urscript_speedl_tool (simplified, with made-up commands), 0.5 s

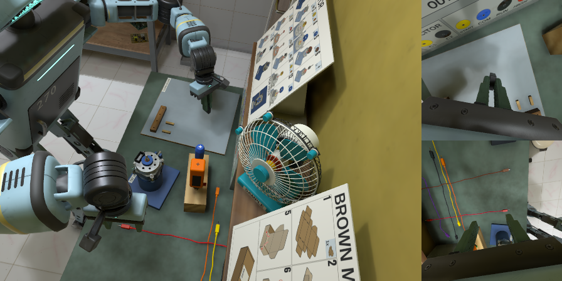R -134 653 233, 0 100 -1, -100 0 7, 58. L 63 834 771, 15 98 -13, -72 2 -69, 11. Base. Camera 943, 7 81 59, 100 -9 0

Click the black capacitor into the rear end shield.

right: speedl(in_tool([0.000, 0.000, 0.000, 0.00, 0.00, 0.00]), a=5)
right: rq_move(121)
left: speedl(in_tool([0.052, 0.241, -0.074, -0.11, 0.09, 0.76]), a=5)
left: rq_move(241)
set_base([0.000, 0.000, 0.000])
